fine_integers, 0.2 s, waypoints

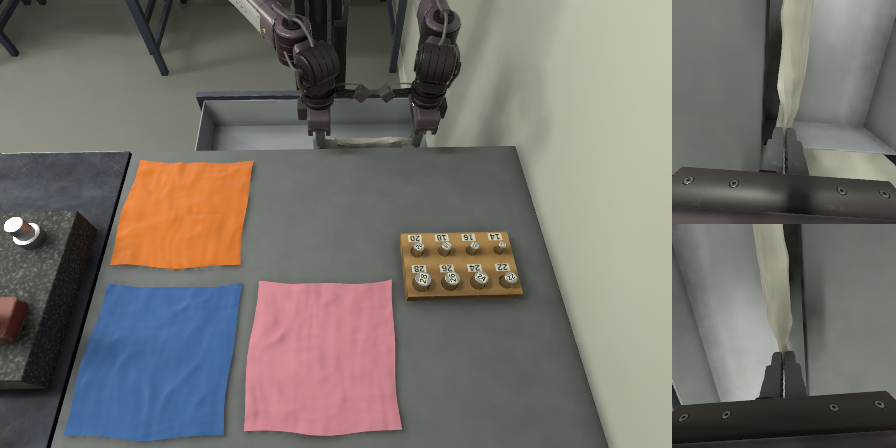R 351 36 902, 0 0 -100, 100 7 0, 2. L 335 255 902, 0 0 -100, -100 -7 0, 2. Base. Camera 979 100 1626, -49 -2 -87, -5 100 1
35065,3555,90163,-21398,-22970,-37,242,33475,25454,90188,23009,-21343,8,240,0,0,0

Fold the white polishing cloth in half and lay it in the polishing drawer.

35079,3555,90172,-21397,-22971,-26,108,33483,25457,90197,23012,-21344,9,71,-3,-2,-1
